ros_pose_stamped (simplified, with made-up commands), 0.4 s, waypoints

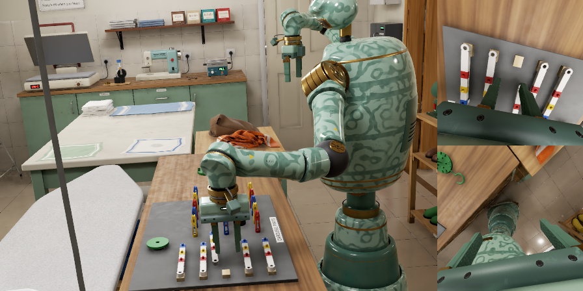R 298 -159 329, 0 0 -100, 0 -100 0, 110. L 136 725 62, -1 -1 -100, 87 50 -1, 36. Base. Camera -384 1638 598, 48 -84 -27, -87 -48 -7
right_pose: {position: {x: 0.2984, y: -0.1590, z: 0.3287}, orientation: {x: 1.000, y: 0.000, z: 0.000, w: 0.000}}
right_gripper: {position: 0.1100}
left_pose: {position: {x: 0.1363, y: 0.7251, z: 0.0617}, orientation: {x: -0.499, y: -0.866, z: 0.006, w: 0.002}}
left_gripper: {position: 0.0360}
base: {forward: 0.0000, left: 0.0000, turn_left: 0.000}

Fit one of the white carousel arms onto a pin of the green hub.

right_pose: {position: {x: 0.2984, y: -0.1590, z: 0.3286}, orientation: {x: 1.000, y: 0.000, z: 0.000, w: 0.000}}
left_pose: {position: {x: 0.1416, y: 0.7283, z: 0.0694}, orientation: {x: -0.499, y: -0.867, z: 0.005, w: 0.002}}
left_gripper: {position: 0.0330}
